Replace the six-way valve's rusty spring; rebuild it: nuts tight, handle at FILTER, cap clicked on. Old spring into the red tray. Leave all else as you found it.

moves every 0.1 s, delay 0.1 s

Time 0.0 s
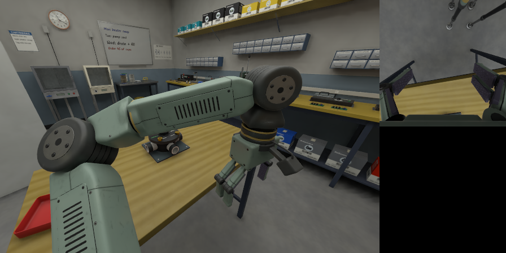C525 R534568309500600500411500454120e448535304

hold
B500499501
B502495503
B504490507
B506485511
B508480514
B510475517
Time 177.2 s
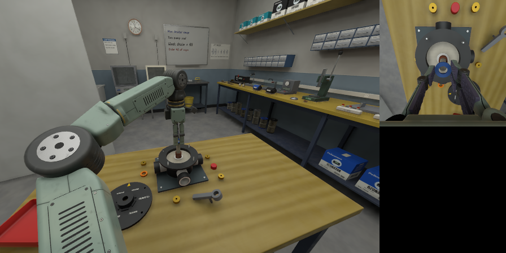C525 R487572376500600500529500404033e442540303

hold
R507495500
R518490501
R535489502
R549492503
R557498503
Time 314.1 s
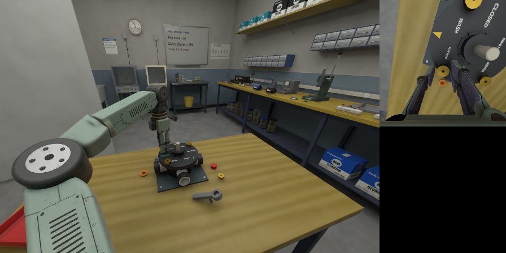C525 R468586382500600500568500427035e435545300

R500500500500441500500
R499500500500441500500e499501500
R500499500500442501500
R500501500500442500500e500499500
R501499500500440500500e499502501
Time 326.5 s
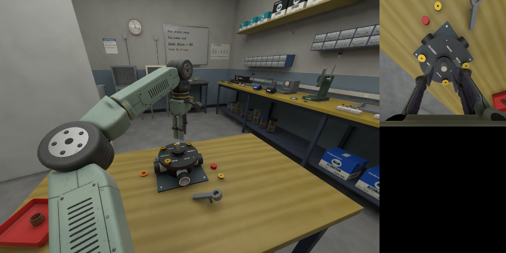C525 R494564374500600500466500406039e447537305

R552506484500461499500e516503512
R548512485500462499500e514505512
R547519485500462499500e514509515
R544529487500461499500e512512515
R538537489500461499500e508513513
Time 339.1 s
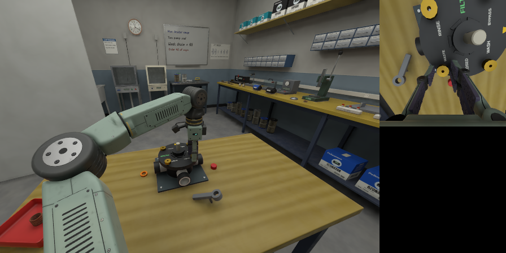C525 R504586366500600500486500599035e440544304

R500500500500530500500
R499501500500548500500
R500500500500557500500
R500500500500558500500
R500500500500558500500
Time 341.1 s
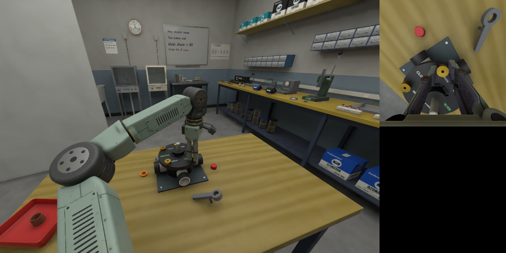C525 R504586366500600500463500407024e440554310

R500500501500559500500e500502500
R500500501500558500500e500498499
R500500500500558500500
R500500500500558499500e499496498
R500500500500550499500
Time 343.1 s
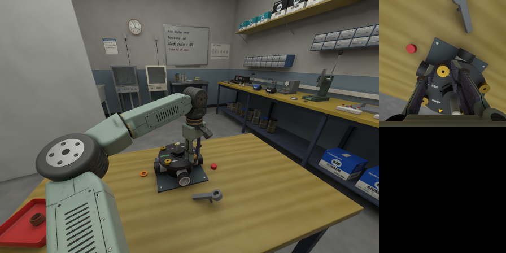C525 R504586366500600500433500426035e441545305

R499500500500442500500e499501500
R500500500500441500500e500498499
R500500500500443500500e500499499
R500500500500442500500e500499499
R499500500500441500500e499502501
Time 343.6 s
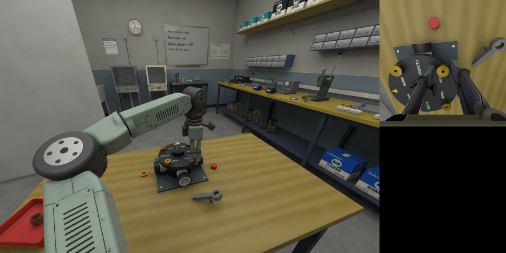C525 R504586366500600500529500404035e441544305

R500500500500442500500e500500500
R500500500500442500500e500502501
R500500500500441500500e500500500
R500500500500441500500e500502502
R500500499500442500500
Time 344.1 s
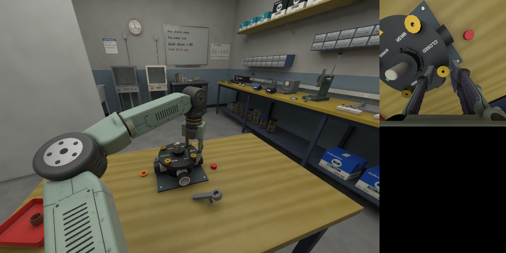C525 R504586366500600500597500477035e440544305

R500500499500441500500e500500500
R500500499500441500500e501498499
R501500500500441500500e500504502
R500500500500442500500e501498500
R500500500500442500500e500502502
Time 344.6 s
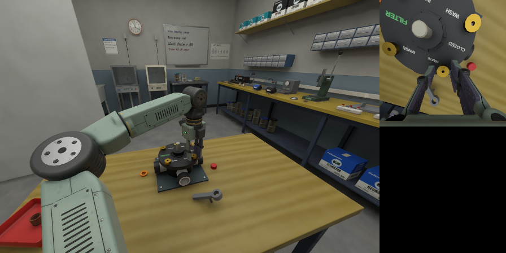C525 R504586366500600500576500565035e440544304

R500500500499442500500e501498500
R501500500500450500500
R500500500500462500483
R500500500500483500500
R500500500500505500500
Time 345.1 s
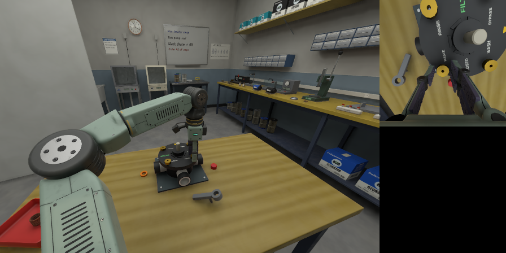C525 R504586366500600500486500599034e441542303

R500500500500530500500
R499500500500548500500e496518508
R499500500500557500500
R500500500500558500500
R500500501500558500500
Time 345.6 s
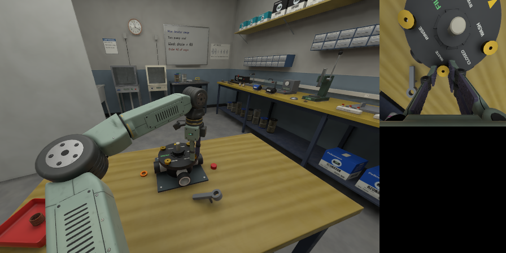C525 R504586366500600500539500592024e440547306

R500500501500559500500
R500500501500558500500
R500500501500558500500e500504502
R500500501500559500500
R500500501500558500500e500499500
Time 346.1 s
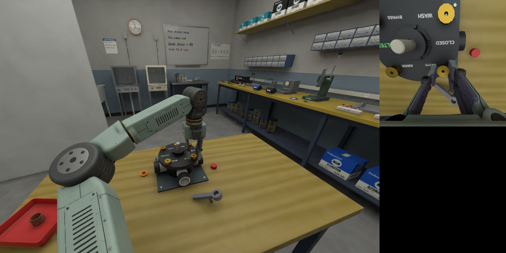C525 R504586366500600500599500513024e440553309

R500500501500559500500e500500500
R500500500500559500500e500500500
R500500500500560500500e500497498
R500500500500559500500
R501500500500559500500e500500500
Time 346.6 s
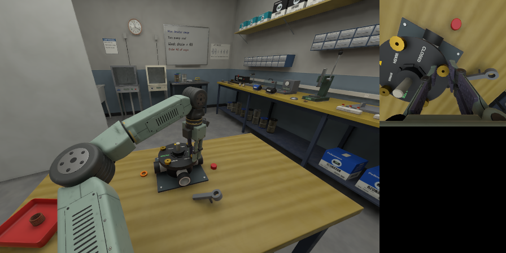C525 R504586366500600500562500421024e440553309

R501500500500559500500e500499500
R500500500500558500500
R500500500500558500500e500500500
R500500500500560500500e500500500
R500500500500558500500e500498499
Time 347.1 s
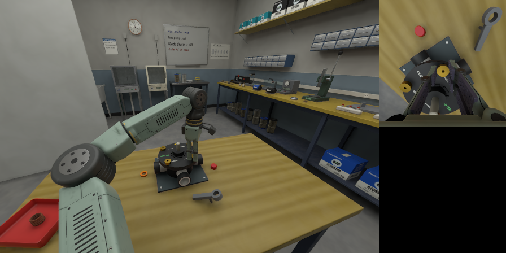C525 R504586366500600500463500407024e440554309

R500500500500559500500e500498499
R500500500500559500500
R500500500500559500500e500500500
R500500500500557500500e500499499
R500500500500550500500
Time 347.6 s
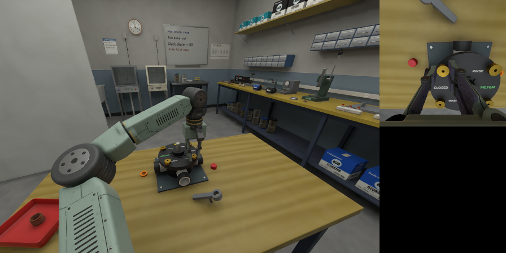C525 R504586366500600500401500483024e440554309

R500500500500540500500
R500500500500523500500
R500500500500509500500
hold
hold
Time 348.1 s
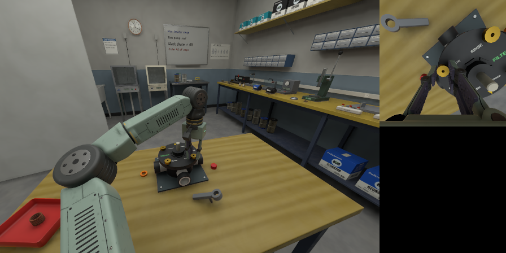C525 R504586366500600500408500540024e440555310

R499500500500494500511
R499500500500486500500
R500500500500469500500
R501500500500453500500
R500499500500443500500
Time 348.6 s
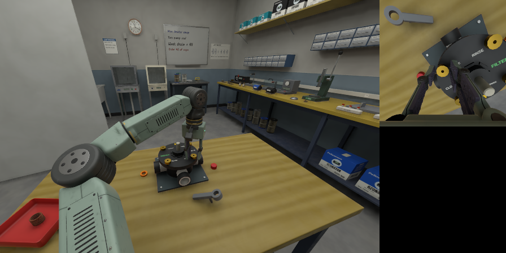C525 R504586366500600500402500520035e440554309

R499499500500442500500
R500500501500441500500
R500500500500440500500
R500500500500441500500
R500500500500442500500e500493496
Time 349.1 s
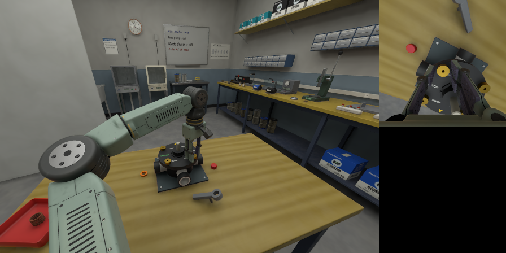C525 R504586366500600500426500433035e441546306

R500500500500441500500e500498499
R500500500500442500500e499503501
R499500500500442500500e499500499
R499500500500441500500e499501500
R500500500500441500500e499500499
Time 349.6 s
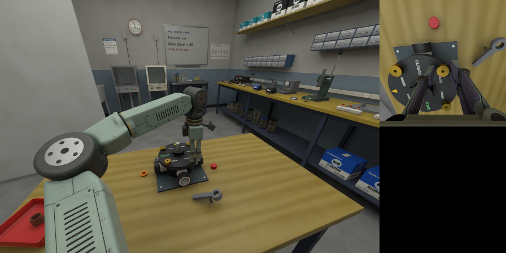C525 R504586366500600500529500404035e441544305

R500500500500442500500e499503501
R500500500500442500500
R500500500500441500500e500500500
R500500500500442501500e500499499
R500500500500442500500e499504502
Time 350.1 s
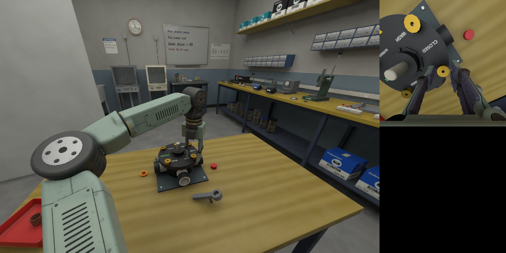C525 R504586366500600500597500477035e440544305

R500500500500441500500e500498499
R500500499500441500500e499502501
R500500499500442500500e500499499
R501500500500442500500e500503502
R500500500500441500500e501498500
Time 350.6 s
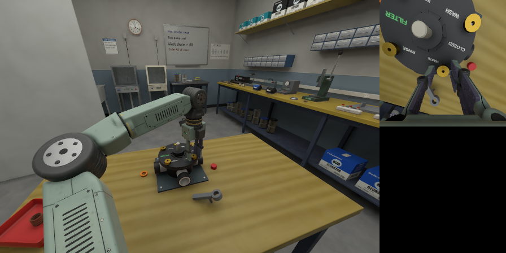C525 R504586366500600500576500565035e440544305

R501500500500443500500e501499500
R500500500500451500500e500501500
R500500500500463500484
R500500500500483500500
R500500500500505500500
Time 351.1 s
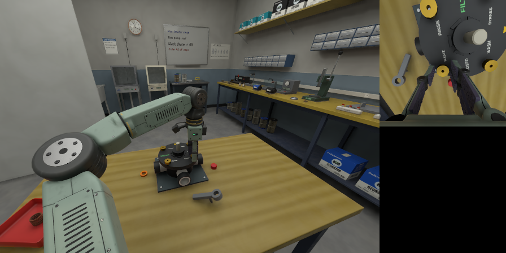C525 R504586366500600500492500600035e440544305

R500500500500530500500
R500500500500548500500
R500500500500557500500e498519510
R500500500500558500494
R500500501500559500500
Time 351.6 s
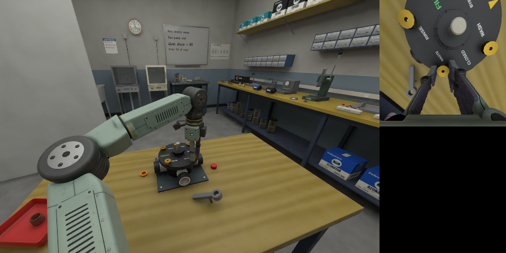C525 R504586366500600500528500596024e440548307

R500500501500558500500
R500500501500559500500e500503501
R500500501500559500500
R500500500500558500500e500500500
R500500500500559500500e500499500
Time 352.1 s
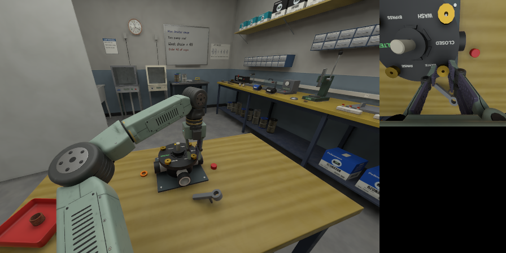C525 R504586366500600500597500524024e440553309

R500500500500558500500e500499500
R500500500500559500500e500498499
R500500500500560500500
R500500500500558500500e501499500
R500500500500559500500e500498499
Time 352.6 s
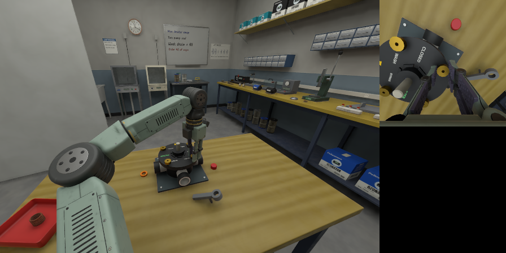C525 R504586366500600500562500421024e440554309

R500500500500559500500e501498500
R500500500500558500500e500498499
R500500500500558500500
R500500500500558500500e500500500
R500500500500558500500e500499500
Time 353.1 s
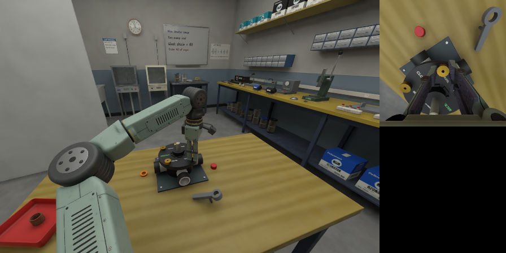C525 R504586366500600500463500407024e440553309

R500500500500559500500
R500500500500559500500e500499500
R500500500500558500500
R500500500500557500500e500497498
R500500500500550500500e500495497
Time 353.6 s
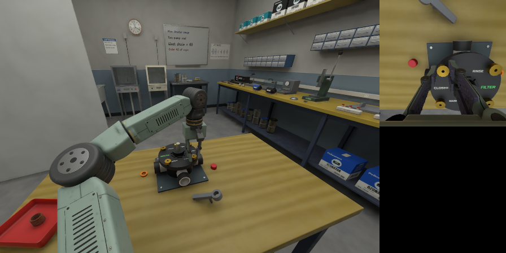C525 R504587366500600500401500484024e440554310

R500500500500540500500
R500500500500522500500
R500500500500508500500
hold
hold
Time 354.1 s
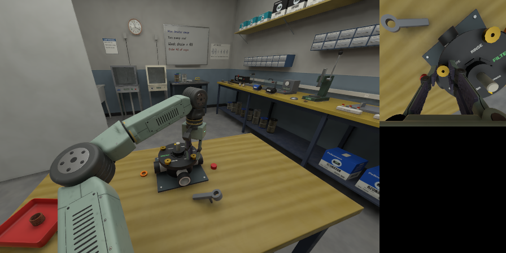C525 R504586366500600500408500539024e440553309

R500500500500495500511
R500500500500486500500
R500500500500470500500
R500500500500455500500
R500500500500447500500
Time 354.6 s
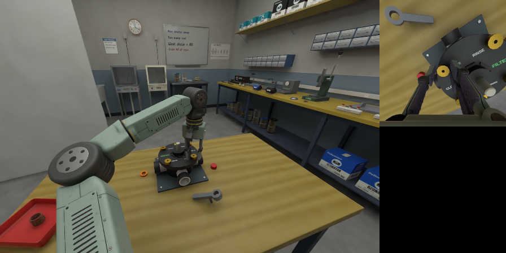C525 R504586366500600500404500527032e440552309

R500500501500446500500
R500500500500445500500e502481491
R499499500500446500500e501489494
R499499500500445500500e500496498
R500501501500446500500e500498499
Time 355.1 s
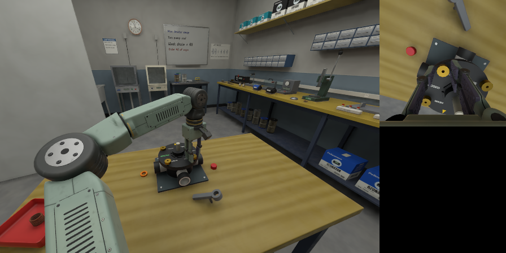C525 R504587366500600500421500439035e440545305

R500501500500446500500e500500500
R500500499500446500500
R499500500500445500500e499502500
R500499500500445500500e500500500
R500500500500446500500e499505503
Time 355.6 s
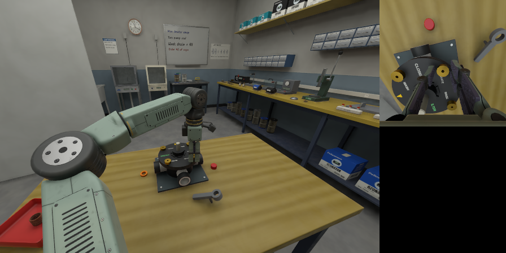C525 R504586366500600500506500400035e441544305

R500500500500445500500
R500500500500445500500e500501501
R500500500500446500500e500501500
R500500500500446500500e500500500
R499500500500445500500e500500500
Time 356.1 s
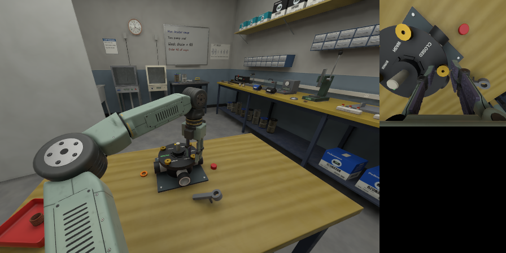C525 R504586366500600500590500456035e440545305

R500500499500446500500
R500501499500445500500e500502501
R500500500500446500500e500501501
R501500500500446500500e500505503
R500500500500445500500
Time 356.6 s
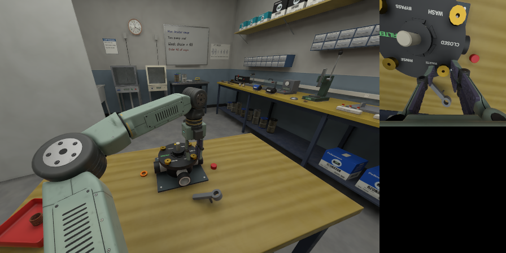C525 R504586366500600500591500541035e440545305

R501500500500445500500e501500501
R500499500500446500500e500501501
R501500500500447500500
R500500500500452500500
R500500500500463500479
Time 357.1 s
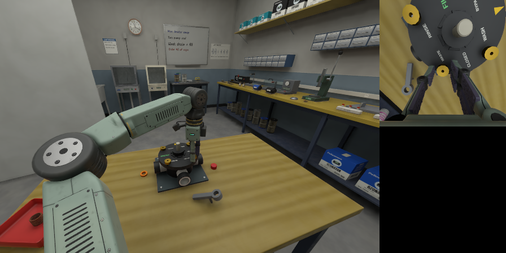C525 R504586366500600500519500598035e441544304

R499500500500483500500
R500500500500505500500
R500500500500530500500
R500500500500548500500
R500500500500557500500e496521510
